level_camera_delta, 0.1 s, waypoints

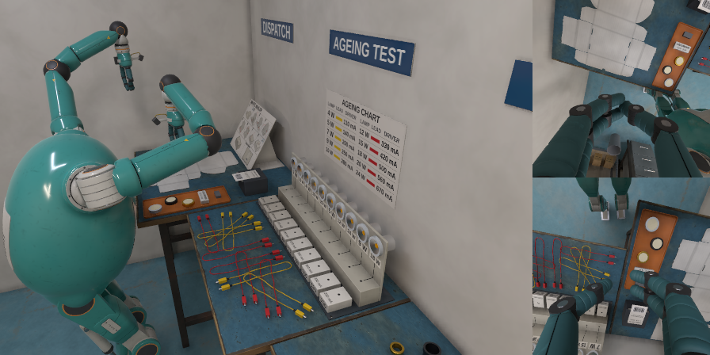R -343 512 1289, 0 100 0, -54 -1 84, 24, tips 0 -21 145, 12 20 146, -12 20 146. L -617 357 1641, 0 100 0, 54 0 -84, 0, tips 0 6 145, 12 -3 146, -12 -3 146. Base. Camera 824, -2 45 89, 100 3 0

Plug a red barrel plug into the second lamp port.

R545522500499500500501t500500500i500500500m500500500 L500500500500500500501t500499499i500502499m500502499 B500500500
